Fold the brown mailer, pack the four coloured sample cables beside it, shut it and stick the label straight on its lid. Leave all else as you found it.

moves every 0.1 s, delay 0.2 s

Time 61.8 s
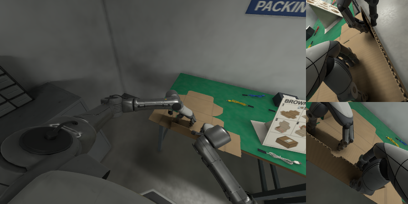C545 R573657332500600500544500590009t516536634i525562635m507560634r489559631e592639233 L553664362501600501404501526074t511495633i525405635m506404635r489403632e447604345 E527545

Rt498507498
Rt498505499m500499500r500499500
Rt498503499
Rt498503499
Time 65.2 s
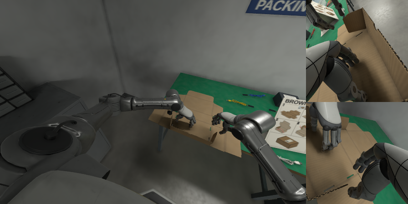C545 R595642339500600500483500599045t514520634i525581636m507581635r489582632e618621234 L550661358498600504405497532074t511494634i524404635m506404635r489403632e444603345 E527545

R536515522516491506500 L491504485503508503500
R537515522517491506500 L494508489505506501500
R536515522517491505500 L496509492507503498500
R533516520517492506500 L497508495509500496500
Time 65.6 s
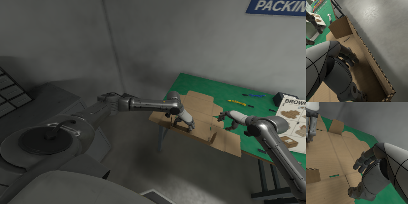C545 R610648349491598519468479592045t514520634i525581636m507581635r489582632e623617230 L546662351494599510411490544075t511495634i524403635m506403635r489403632e442601346 E527545

R526518517518493507500 L497507496510500495500i501500500
R519520513519494508500 L497507496511500495500
R512521510518496509500 L498506497511500495500
R506517506514497507500 L498505497508500496500
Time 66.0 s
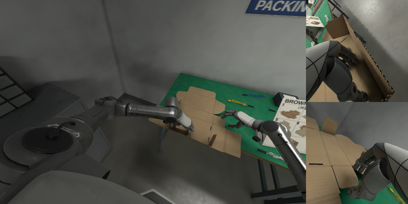C545 R622655358479589541460454579045t514520634i525581636m507581635r489582632e624615234 L546665350500597523411490544075t511495634i525404635m506403635r489403632e438605343 E527545

R501509503507499503500 L498503498504500498500
R495502503
R487499505
R481499508
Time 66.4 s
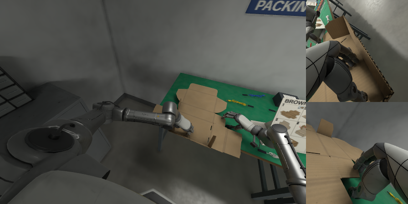C545 R624660362470579554462438569045t514520634i525581636m507581635r489582632e617619240 L545666349505595532410490543075t511495634i525404635m506403635r489403632e435610340 E527545

R480499509m500501501
R484500507 L499500502497500502500i501499500
R492500503t500501500 L500497503491500505500
Rt500502500 L502493505487500508500
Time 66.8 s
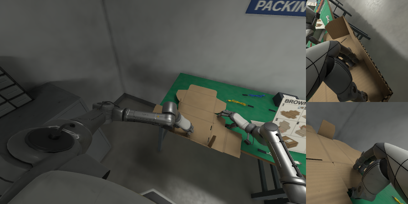C545 R617660365470579554462439569047t513518634i525581636m507582635r489582632e615620241 L546666349505595532410490543075t511495634i525404635m506403635r489403632e435610340 E527545

R498499500t500503500 L502491505485500508500
R498499500501500500500 L503488507487498506500
Rm500499499 L505487511491494502500i499500500
L508490516494491498500
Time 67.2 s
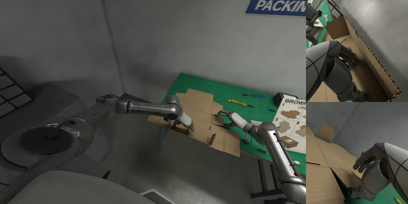C545 R616660366470579554462439569046t514520634i525581636m507582636r489582632e614621241 L546663350496599514411490545075t511495634i525403635m506403635r489403632e440603345 E527545

L512497522494488495500
L511505523495488495500
L508510517496491496500
L504512509498494498500
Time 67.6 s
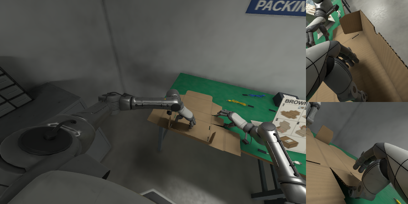C545 R616660366470579554462438569044t514521634i525581636m507581635r489582632e614621241 L550661358498600503406497533075t511495634i525403635m506403635r489403632e443601346 E527545

L501512503
L499510500
L498510500
hold
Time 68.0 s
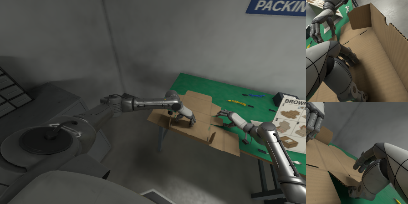C545 R616660366470579554462438569044t514521634i525581636m507581635r489582632e614621242 L553664362501600500403501526075t511495634i525403635m507404634r489403632e446604345 E527545

hold
Lt500499501
Lt500498501m499498502
Li501499501m499497502
R499500501t500500501
